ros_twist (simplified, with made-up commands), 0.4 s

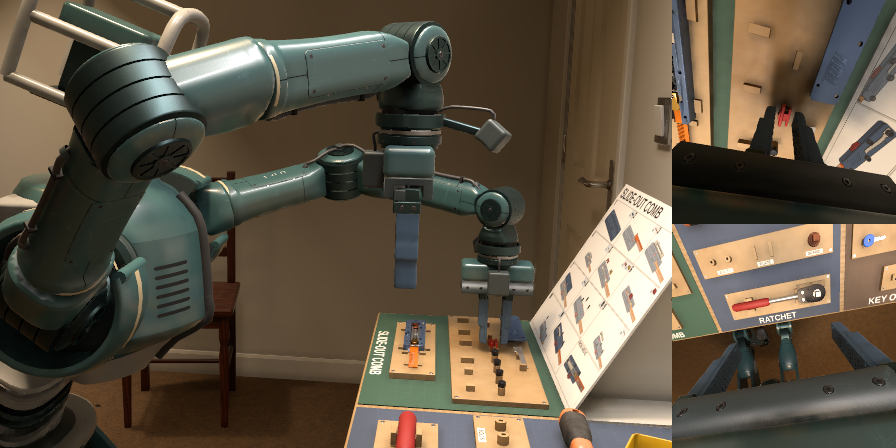R 414 -202 251, 0 0 -100, 0 -100 0, 110. L 566 248 35, 0 0 -100, 100 -4 0, 22. Base. Camera 403 -1007 432, -7 98 -18, 100 8 2

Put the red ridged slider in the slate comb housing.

right_twist: {linear: {x: 0.000, y: 0.000, z: 0.000}, angular: {x: 0.00, y: 0.00, z: 0.00}}
right_gripper: {position: 0.110}
left_twist: {linear: {x: 0.000, y: 0.000, z: 0.000}, angular: {x: 0.00, y: 0.00, z: 0.00}}
left_gripper: {position: 0.000}
cmd_vel: {linear: {x: 0.000, y: 0.000}, angular: {z: 0.000}}
